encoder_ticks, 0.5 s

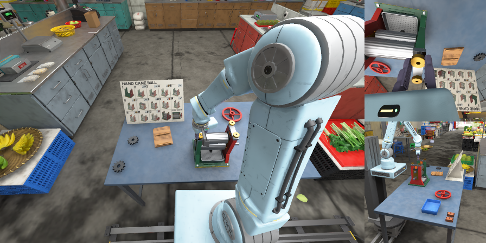R joints -11 14 8 133 -14 38 -9, 384 109 248, 0 0 -100, -37 93 0, 27. Torso joints 595. Base. Head 0 49. Camera 17 184 779, 65 0 -76, 0 -100 0
1919,2206,2142,3564,1893,2484,1943,27,595,0,0,2048,2047,2609

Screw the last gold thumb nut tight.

1791,2222,1981,3534,1960,2499,2578,18,595,0,0,2048,2046,2609
